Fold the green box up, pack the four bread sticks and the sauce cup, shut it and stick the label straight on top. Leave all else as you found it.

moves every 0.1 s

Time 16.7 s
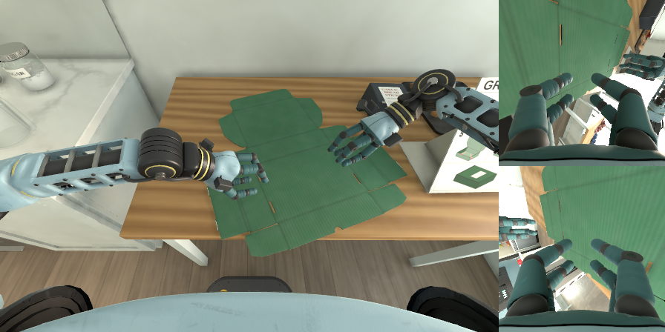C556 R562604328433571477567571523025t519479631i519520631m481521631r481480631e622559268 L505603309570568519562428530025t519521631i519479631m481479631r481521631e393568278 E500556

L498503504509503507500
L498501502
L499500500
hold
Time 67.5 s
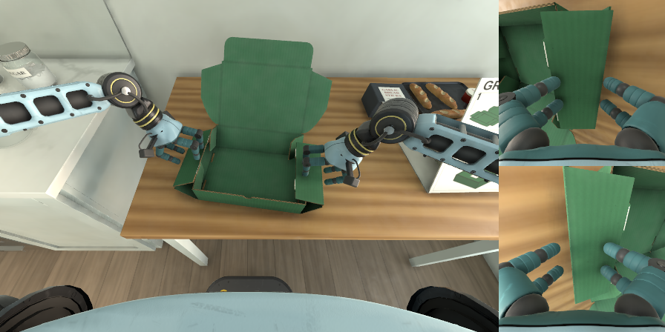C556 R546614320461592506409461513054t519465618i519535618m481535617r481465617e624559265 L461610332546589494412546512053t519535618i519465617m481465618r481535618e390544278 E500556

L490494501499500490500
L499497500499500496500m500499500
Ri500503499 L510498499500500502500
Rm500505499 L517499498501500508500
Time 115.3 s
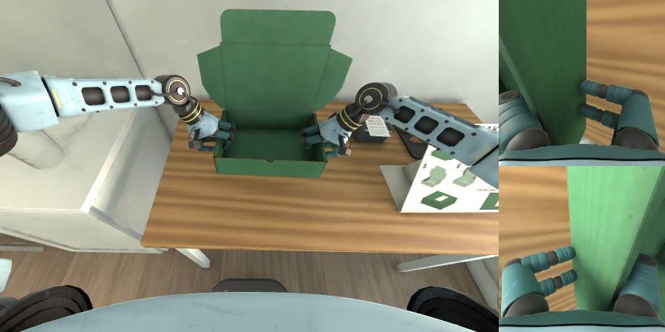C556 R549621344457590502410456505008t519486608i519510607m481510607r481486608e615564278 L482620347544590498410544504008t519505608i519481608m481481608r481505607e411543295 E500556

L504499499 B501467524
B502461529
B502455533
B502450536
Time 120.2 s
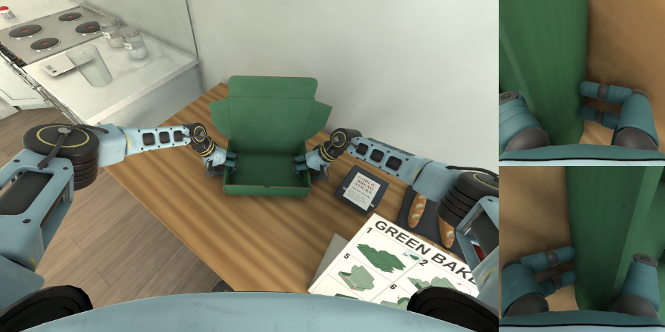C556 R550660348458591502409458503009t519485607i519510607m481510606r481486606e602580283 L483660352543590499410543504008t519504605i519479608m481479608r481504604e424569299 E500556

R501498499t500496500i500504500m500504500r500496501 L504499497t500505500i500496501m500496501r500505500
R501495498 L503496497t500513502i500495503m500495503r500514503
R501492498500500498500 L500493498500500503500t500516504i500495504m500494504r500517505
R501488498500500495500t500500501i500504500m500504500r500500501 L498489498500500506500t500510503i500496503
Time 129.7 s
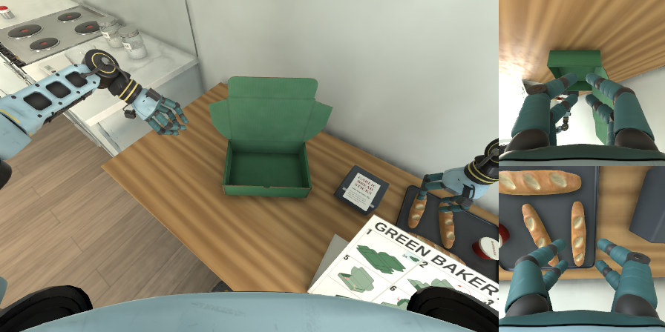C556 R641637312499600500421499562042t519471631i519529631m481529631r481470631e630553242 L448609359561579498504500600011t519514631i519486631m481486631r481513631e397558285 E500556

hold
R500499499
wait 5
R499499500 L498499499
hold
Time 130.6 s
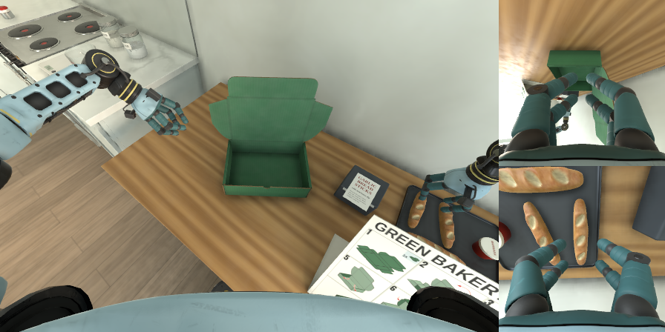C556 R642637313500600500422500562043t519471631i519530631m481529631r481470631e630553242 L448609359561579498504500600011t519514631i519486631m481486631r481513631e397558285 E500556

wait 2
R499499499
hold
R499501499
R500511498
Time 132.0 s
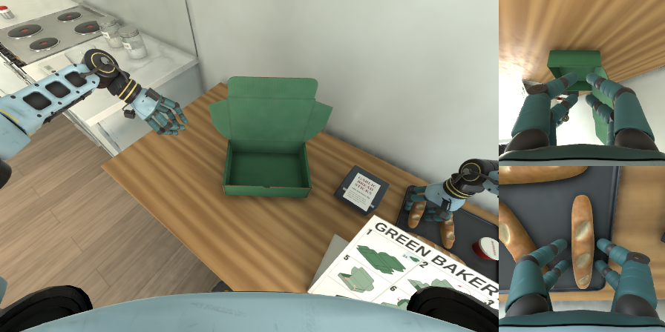C556 R642656312500600500422500562039t519473631i519528631m481527631r481472631e628559249 L448608359561579498504500600011t519514631i519486631m481486631r481513631e397558285 E500556

R499502499t500505500i500495500m500495500
Rt500505500i500495500m500495500r500505500
Rt500505500i500495500m500495500r500505500
Rt500505500i500495500m500495500r500505500
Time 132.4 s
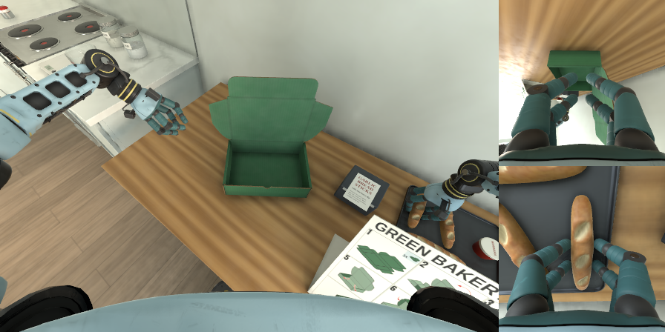C556 R643656312500600500422500562029t519479631i519524631m481523631r481477631e628559249 L448608359561579498504500600011t519514631i519486631m481486631r481513631e397558285 E500556

Rt500501500i500498500m500499500r500499500
Rt500503499i500494498m500494498r500505499
Rt500505498i500490497m500491497r500509497
R499496499i500491497
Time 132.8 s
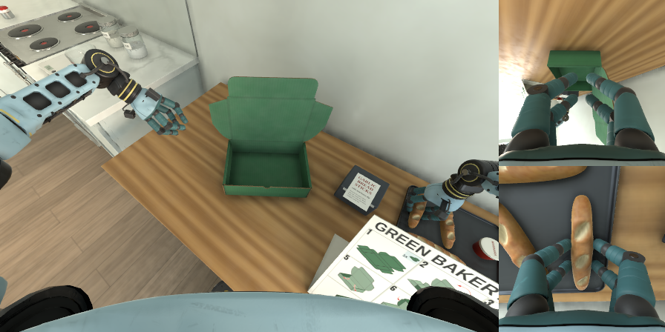C556 R642657312500600500422500562026t519480631i519522631m481521631r481478631e628559249 L448608359561579498504500600011t519514631i519486631m481486631r481513631e397558285 E500556

R499491499
R499479499i500493498r500507498
R498468499
R495452499
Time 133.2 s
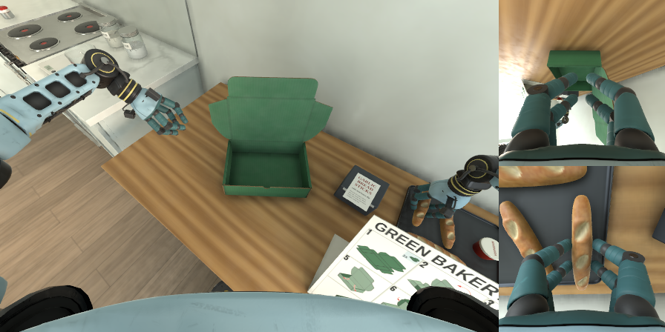C556 R642650312500600500422500562024t519481630i519521630m481520630r481479630e629557247 L448608359561579498504500600011t519514631i519486631m481486631r481513631e397558285 E500556

R487441500
R467441501500497502500
R447449503501493504500
R429463504501490505500
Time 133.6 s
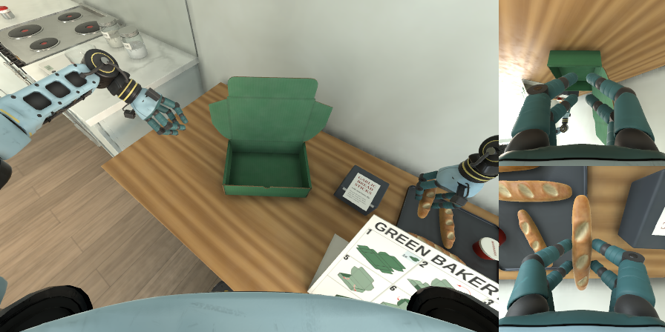C556 R632633313499600501419498559024t519481630i519521630m481520630r481479630e630552241 L448608359561579498504500600011t519514631i519486631m481486631r481513631e397558286 E500556

R418475504502489506500
R413484504502489507500
R410488505502489507500
R409492508502489507500
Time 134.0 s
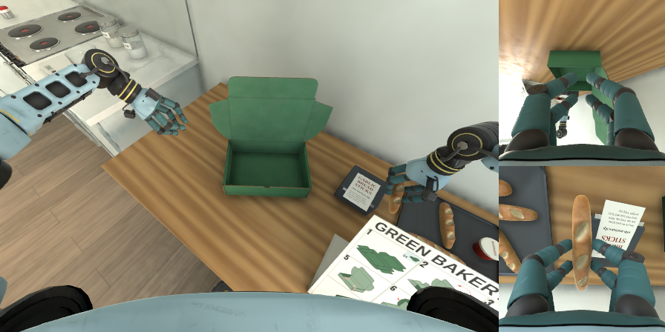C556 R605628315492600503413492549024t519481630i519521630m481520630r481479630e630552241 L448608359561579498504500600011t519514631i519486631m481486631r481513631e397558286 E500556

R409494511502489507500e495512537
R410498516502489507500e491513546
R411501521502489507500
R413504525502489507500
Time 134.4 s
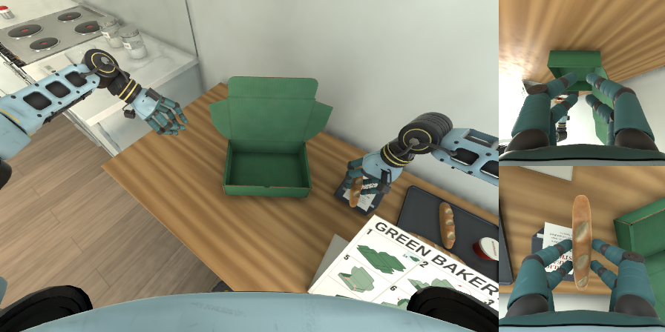C556 R577627320486599503409485538024t519481630i519521630m481520630r481479630e628555254 L448608359561579498504500600011t519514631i519486631m481486631r481513631e397558285 E500556

R414505528502488507500
R414506529502488507500
R414507530503489507500
R413507530503489507500e454515559
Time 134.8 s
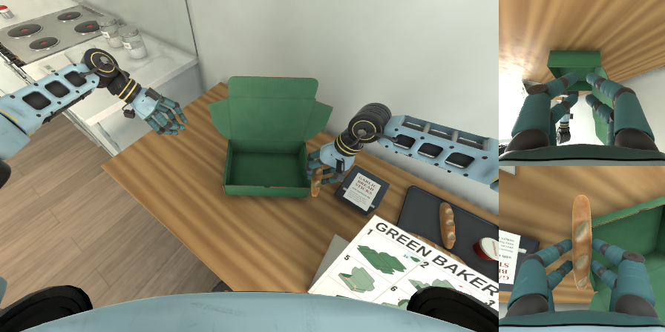C556 R551629329479598503406479527023t519481630i519521630m481520630r481479630e618561273 L448608359561579498504500600011t519514631i519486631m481486631r481513631e397558285 E500556

R413507530503489507500
R413507530503489506500
R414507530503489506500
R417507529503490506500
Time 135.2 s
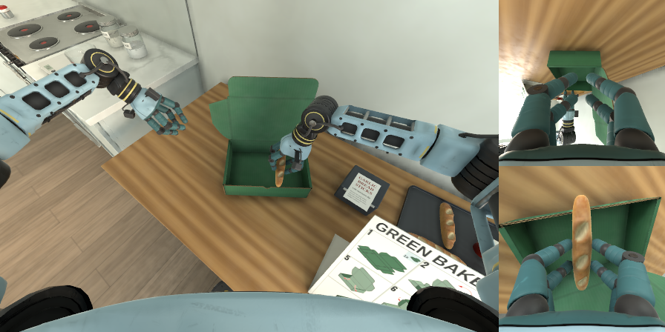C556 R524631339473596502405473515023t519481630i519521630m481520630r481479630e601566289 L448608358561579498504500600011t519514631i519486631m481486631r481513631e397558285 E500556

R422507527503490506500
R432506523503492506500
R445504518502493505500
R464502511
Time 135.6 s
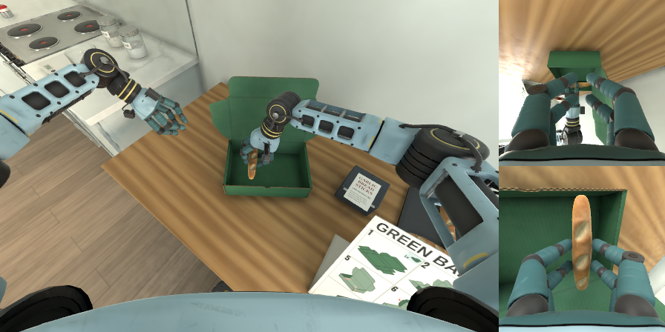C556 R504633347467595501406467506023t519481630i519521630m481520630r481479630e583569298 L448608358562579498504500600011t519514631i519486631m481486631r481513631e397558285 E500556

R481501505
L502499498
hold
R500500499501500501500
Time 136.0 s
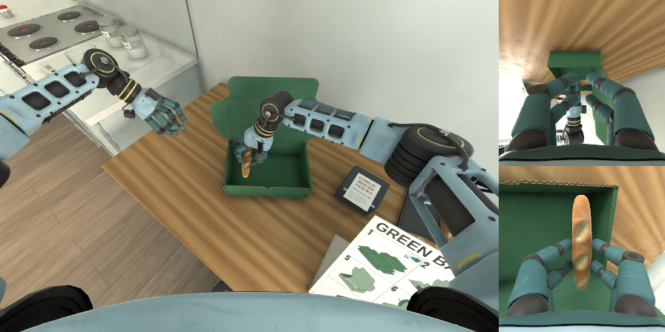C556 R501634348466594501406466504023t519481630i519521630m481520630r481479630e578570299 L448608358562579498504500600011t519514631i519486631m481486631r481513631e397558285 E500556

hold
hold
R499509500
R497520502
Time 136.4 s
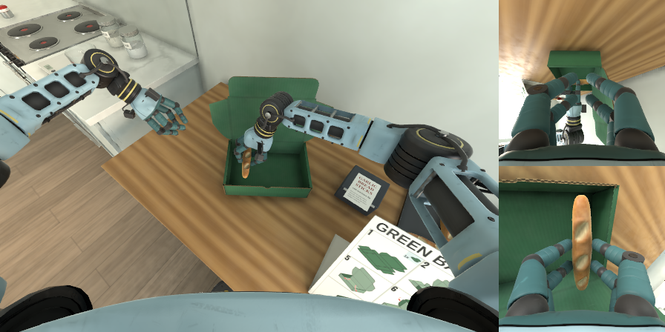C556 R500635348466594501406466504023t519481630i519521630m481520630r481479630e578570299 L448608358562579498504500600011t519514631i519486631m481486631r481513631e397558285 E500556

R495532503
R494539504501500500500
R492541504
R492538503
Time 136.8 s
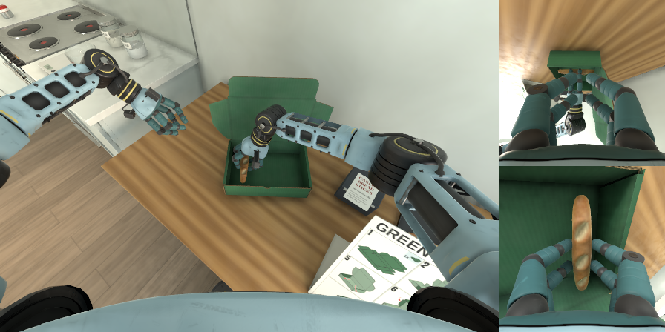C556 R498647350466594501406466504023t519481630i519521630m481520630r481479630e573575299 L448608358562579498504500600011t519514631i519486631m481486631r481513631e397558285 E500556

R492531501
R493523500t500503499i500496499m500496499r500505499
R495514499t500501500i500499500m500498500r500502500
R498507499t500499500i500501500m500501500r500499500
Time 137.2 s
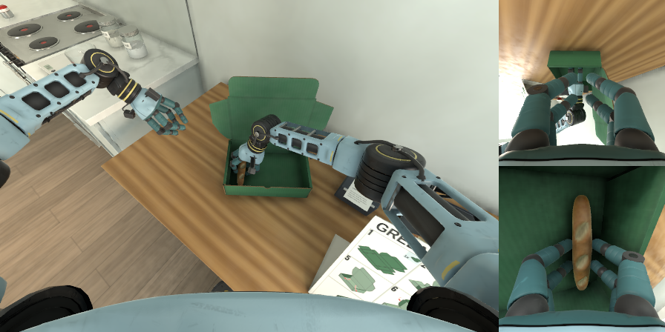C556 R495654350466594501406466504024t519481630i519521631m481520631r481479631e567579298 L449608358562579498504500600011t519514631i519486631m481486631r481513631e397558285 E500556

Rt500496500i500503500m500503500r500497500
Rt500495500i500505500m500505500r500495500
Ri500504500
Ri500502500r500496500
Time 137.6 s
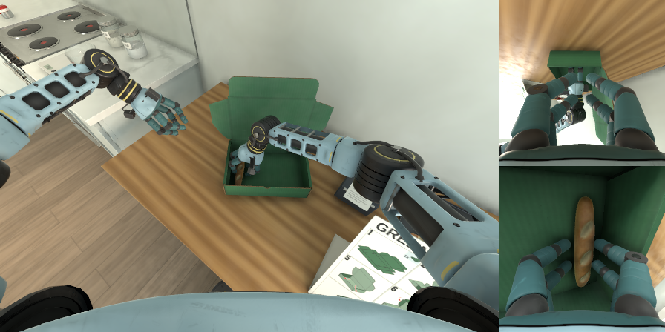C556 R495655350466594502406466504033t519476630i519525631m481525631r481476630e566579298 L449608358562579498504500600011t519514631i519486631m481486631r481513631e397558285 E500556

Rt500498500
Rr500497500
Rr500497500
R502498499
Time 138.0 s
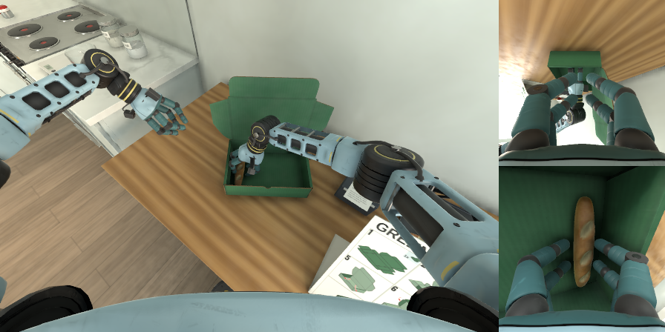C556 R495655350466594502406466504034t519475630i519526631m481525631r481474630e566579298 L449608358562579498504500600011t519514631i519486631m481486631r481513631e397558285 E500556

R504490499
R508480499r500497501
R513465498t500499501r500500501
R520453496t500496500i500503500m500503500r500498500
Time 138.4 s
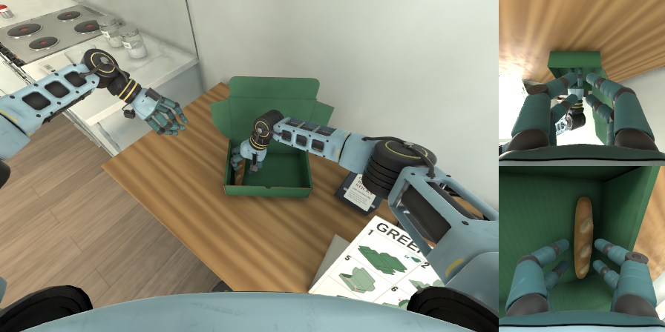C556 R498648350466594502406466504035t519474631i519526631m481526631r481472631e570577298 L449608358562579498504500600011t519514631i519486631m481486631r481513631e397558285 E500556

R534447492500501499500t500496500i500504500m500504500r500499500
R549448485499502498500t500497500
R563460478499503497500
R573474471498504496500
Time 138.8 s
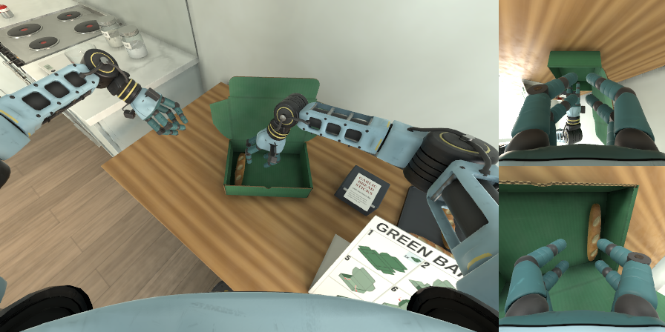C556 R513633346468595503406468506042t519471631i519529631m481529631r481471631e586570297 L449608358562579497504500600011t519514631i519486631m481486631r481513631e397558285 E500556

R579484468498505495500
R581490465497506495500e562483462
R582492465497506495500
R582493465497506495500
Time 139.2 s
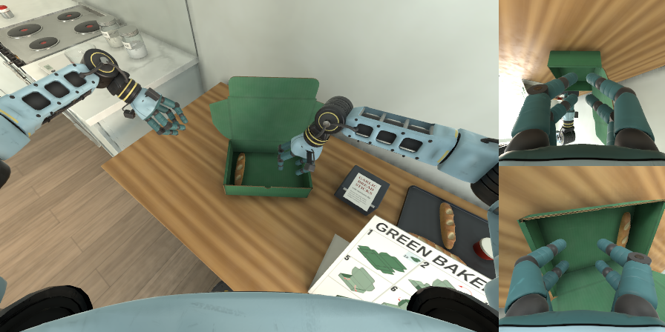C556 R538630336473596504405473513042t519471631i519529631m481529631r481471631e607565285 L448608358562579497504500600011t519514631i519486631m481486631r481513631e397558285 E500556

R582493465498506494500
R582493464498506494500
R582493464498506494500
R582493465498506494500
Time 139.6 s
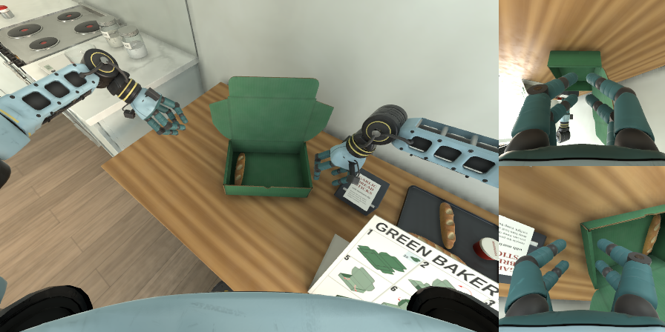C556 R563628326478598504404478519042t519471631i519529631m481529631r481471631e622560268 L448608358562579497504500600011t519514631i519486631m481486631r481513631e397558285 E500556

R582494466497506494500
R582497467497506494500
R583500469497506494500
R584504471498506494500
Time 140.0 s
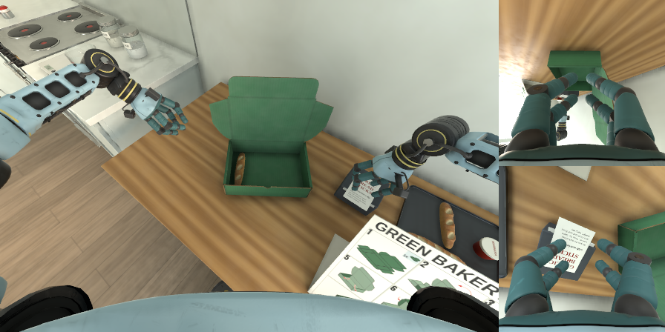C556 R589627317484599503405484526042t519471631i519529631m481529631r481471631e629554249 L448608359562579498504500600011t519514631i519486631m481486631r481513631e397558285 E500556

R585507474498506494500
R585510475498506494500
R585512477498506494500
R585513478498506494500
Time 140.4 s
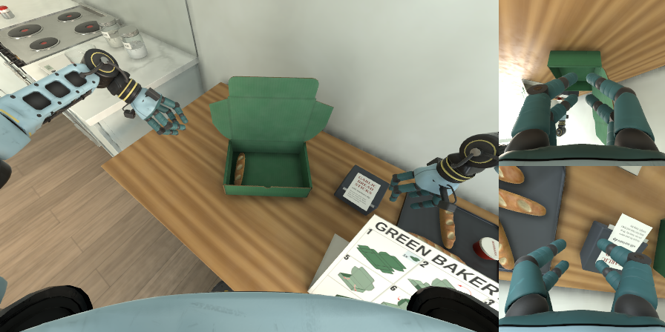C556 R616630310490599502406490533042t519471631i519529631m481529631r481471631e630550237 L448608359562579498504500600011t519514631i519486631m481486631r481513631e397558285 E500556

R585513478499506494500
R585514478499506493500
R581513479499506494500
R575512480499505494500
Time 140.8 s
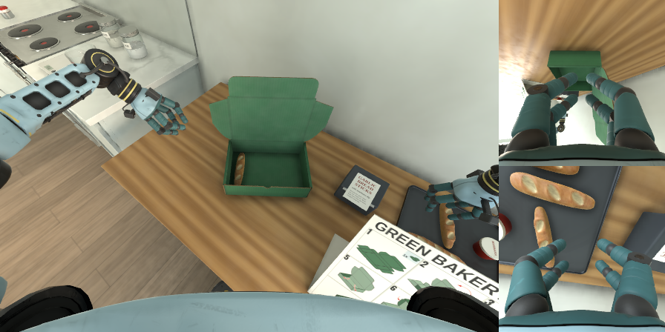C556 R642635304495600501408495539042t519471631i519529631m481529631r481471631e630549234 L448608359561579498504500600011t519514631i519486631m481486631r481513631e397558285 E500556

R564509483499504495500
R551508486499504495500
R533505490
hold
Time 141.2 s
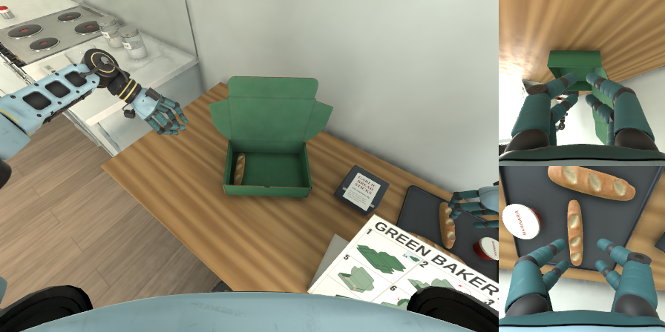C556 R657637300499600500409499542042t519471631i519529631m481529631r481471631e630550235 L448608359561579498504500600011t519514631i519486631m481486631r481513631e396558285 E500556

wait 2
R500499499
hold
R500501499
R501511499
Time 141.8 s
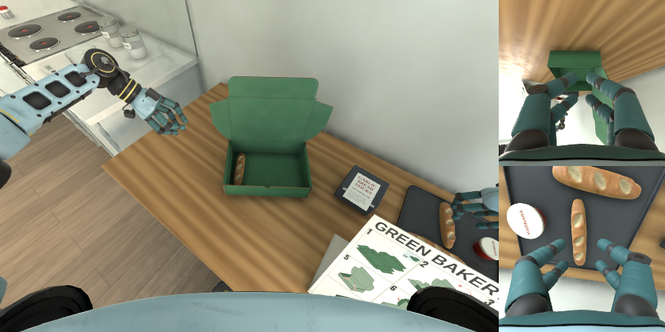C556 R658637300500600500410500543042t519471631i519529631m481529631r481471631e630550236 L448608359561579498504500600011t519514631i519486631m481486631r481513631e397558285 E500556

R503523499
R504535499
R504541499500500499500
R503540498
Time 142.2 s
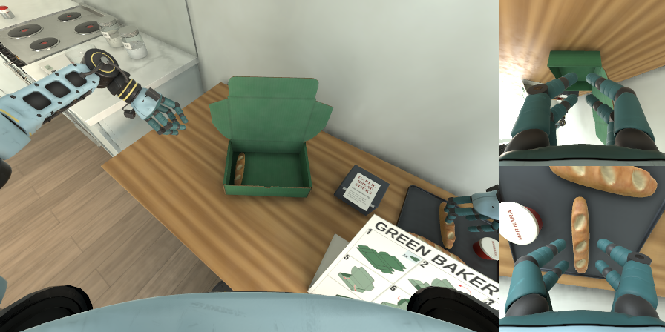C556 R659647300500600500409500543042t519471631i519529631m481529631r481471631e630553240 L448608359561579498504500600011t519514631i519486631m481486631r481513631e397558286 E500556

R502533499
R501523499
R500513499t500504500i500496500m500496500r500504500
R499506499
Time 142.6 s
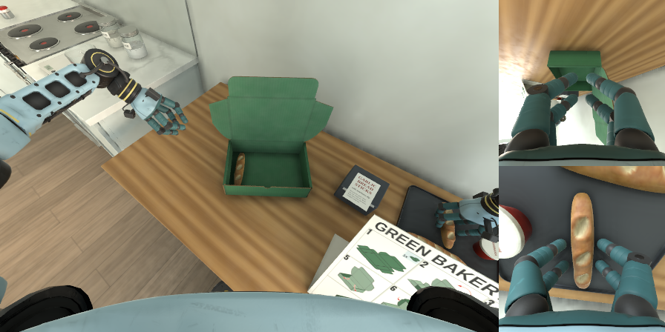C556 R660656300500600500409500543041t519471631i519529631m481529631r481472631e629557244 L448608359561579498504500600011t519514631i519486631m481486631r481513631e396558285 E500556

Rt500504500m500495500
R499500499500500500500t500504500i500496500m500496500r500504500
Rt500504500i500496500m500496500r500504500
Rt500504500i500496500m500496500
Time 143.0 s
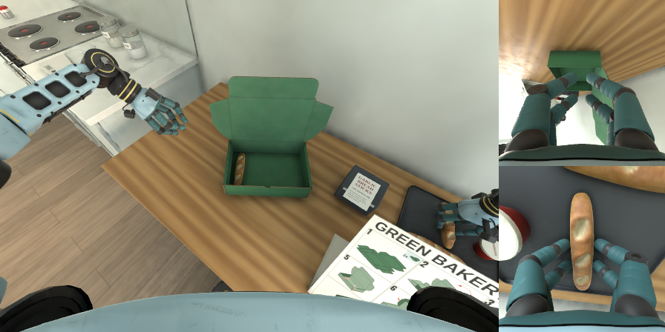C556 R660656300500600500410500543031t519477631i519524631m481524631r481477631e629557245 L448608359561579498504500600011t519514631i519486631m481486631r481513631e397558285 E500556

Rt500504500i500496500m500496500r500504500
Rt500504500i500496500m500496500
Rt500502499m500497499
Rt500504499i500492498m500492498r500507498
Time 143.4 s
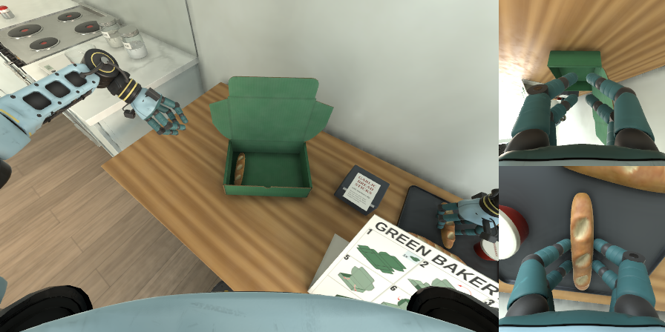C556 R660656300500600500410500543027t519479631i519522631m481522631r481478631e629557245 L448608359561579498504500600011t519514631i519486631m481486631r481513631e397558285 E500556

hold
R500496499t500504499
R500491499
R499480499i500494498
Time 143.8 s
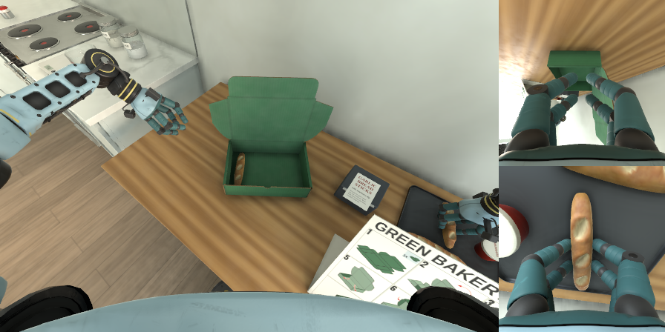C556 R660655300500600500409500543025t519480631i519521631m481521631r481479630e629557244 L448608359561579498504500600011t519514631i519486631m481486631r481513631e396558285 E500556

R498468499
R494453500
R488443501
R470443506500498501500
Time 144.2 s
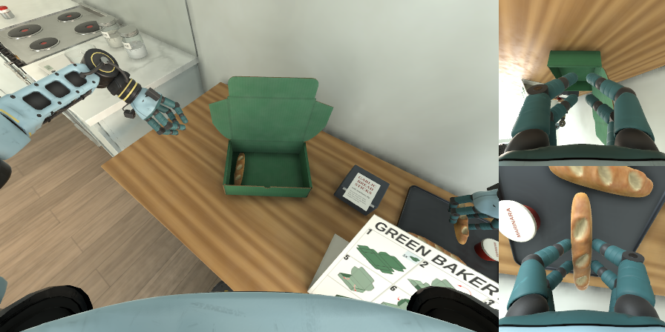C556 R658641300501600500409500543024t519480631i519520630m481520631r481480630e630552238 L448608359561579498504500600011t519514631i519486631m481486631r481513631e396558285 E500556

R451450510500496503500
R433464514501494504500
R422476516501494504500
R416485518501494505500
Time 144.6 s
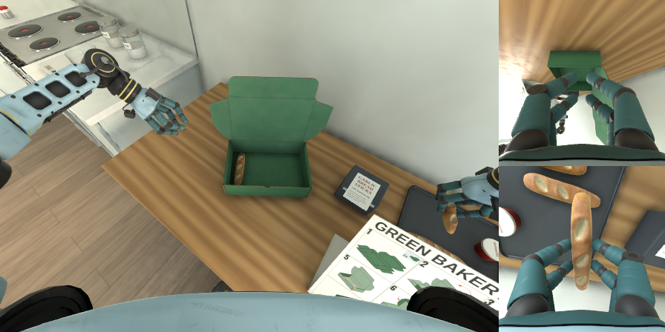C556 R638630305498600501407497537024t519480630i519520630m481520631r481480630e630547233 L448608359561579498504500600011t519514631i519486631m481486631r481513631e397558286 E500556

R413490518501494505500
R412492518501493505500
R412493518501493505500
R413494519501493505500
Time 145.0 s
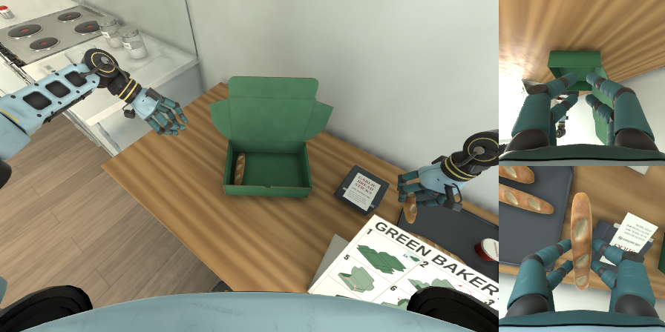C556 R611627311493600501405493531024t519480630i519520630m481520631r481480630e630549237 L448608359561579498504500600011t519514631i519486631m481486631r481513631e397558285 E500556

R413495520501494505500
R413497522501494505500
R414499525501494506500e489523552
R415502528501493506500e483523558
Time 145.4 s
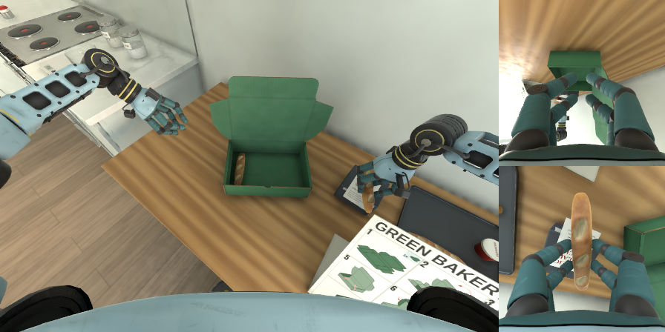C556 R584627318488599501404488524024t519480630i519520630m481520631r481480630e629556250 L448608359561579498504500600011t519514631i519486631m481486631r481513631e397558285 E500556

R417504530502493505500e477522561
R418506531501493505500e470522563
R418507532501494505500
R419507533502494505500
